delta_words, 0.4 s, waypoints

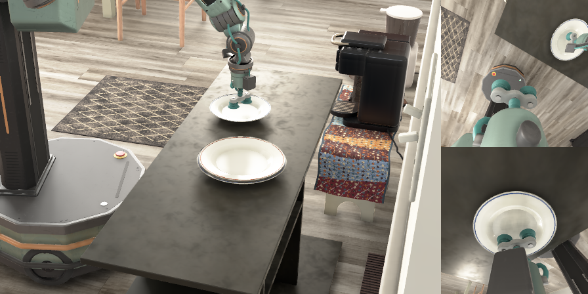R 60 921 1836, 1 100 0, -76 1 -65, 0. L -77 675 2064, 0 100 0, -5 0 -100, 40. Camera 1586, 0 50 87, 100 -1 0

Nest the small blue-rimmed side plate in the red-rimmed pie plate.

R right 1 down 25 near 1 tipaway 0 L right 0
